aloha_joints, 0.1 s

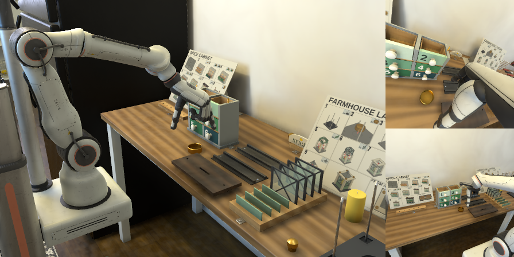R joints -3 -21 130 -37 48 36, 497 -13 135, 0 7 -100, 86 -50 -4, 92, tips 21 -11 176, 21 142 178, 9 62 106, -14 57 93, -31 55 85. Torso joints 363. Base. Camera -218 -1162 694, 48 78 -39, 85 -53 -2
[-0.053, -0.362, 2.271, -0.643, 0.843, 0.629, 0.67, 0.021, -0.011, 0.176, 0.021, 0.142, 0.178, 0.009, 0.062, 0.106, -0.014, 0.057, 0.093, -0.031, 0.055, 0.085, 0.363, 0.000, 0.000, 0.000]

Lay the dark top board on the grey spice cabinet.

[0.088, -0.288, 2.193, -0.417, 0.918, 0.246, 0.67, 0.021, -0.011, 0.176, 0.021, 0.143, 0.177, 0.009, 0.061, 0.105, -0.014, 0.057, 0.093, -0.029, 0.056, 0.085, 0.363, 0.000, 0.000, 0.000]
